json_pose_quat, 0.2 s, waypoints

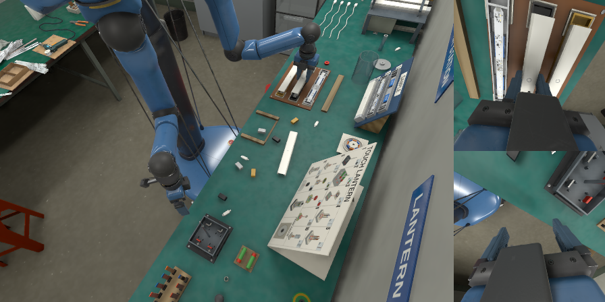R 268 -424 68, 3 -4 -100, 67 -74 5, 94. L 419 331 46, 0 0 -100, -100 0 0, 32. Base. Camera 670 -611 908, -36 42 -83, 86 49 -12
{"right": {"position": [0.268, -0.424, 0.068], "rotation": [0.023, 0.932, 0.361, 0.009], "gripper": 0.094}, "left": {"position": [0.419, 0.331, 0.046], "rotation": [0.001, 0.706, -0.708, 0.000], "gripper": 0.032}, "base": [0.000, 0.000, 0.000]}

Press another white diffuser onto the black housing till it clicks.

{"right": {"position": [0.269, -0.424, 0.068]}, "left": {"position": [0.419, 0.331, 0.044], "gripper": 0.022}}
